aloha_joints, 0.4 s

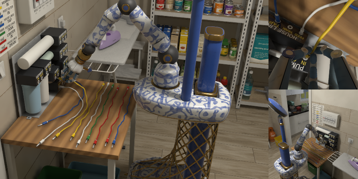R joints -3 37 0 111 57 -2 -145, 634 16 127, 55 -1 -83, 1 100 0, 9, tips 0 -13 146, 10 6 145, -11 7 145. Torso joints 582. Base. Camera -39 1747 1075, 14 -87 -48, -98 -18 4
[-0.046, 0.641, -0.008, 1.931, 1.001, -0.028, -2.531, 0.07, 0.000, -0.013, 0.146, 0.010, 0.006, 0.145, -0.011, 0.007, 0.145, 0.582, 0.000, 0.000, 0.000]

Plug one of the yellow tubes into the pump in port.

[0.243, 0.661, 0.339, 1.993, 0.844, -0.235, -2.521, 0.00, 0.000, -0.006, 0.142, 0.002, 0.001, 0.141, -0.003, 0.002, 0.140, 0.582, 0.000, 0.000, 0.000]
